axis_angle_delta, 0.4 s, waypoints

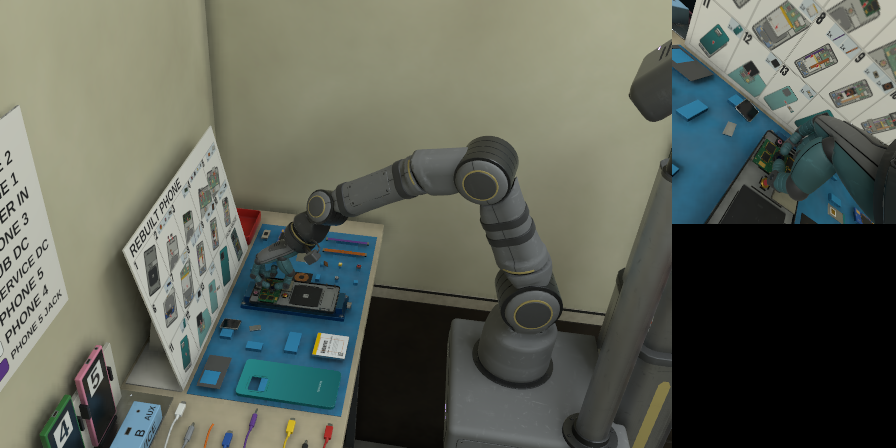R 535 -45 39, -1 12 -99, 100 -6 -2, 3, tips 15 27 91, 15 48 92, 6 37 55. Base. Camera 265 979 928, 12 -81 -57, -99 -16 3

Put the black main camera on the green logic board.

position: 1.4 1.2 -0.6; rotation: 0.95 -0.27 -0.16 0.3; gripper: 0.0; thumb: 0.0 0.3 -0.2; index: 0.1 -0.4 -0.2; middle: 0.0 0.0 0.1
base: 0.0 0.0 0.0
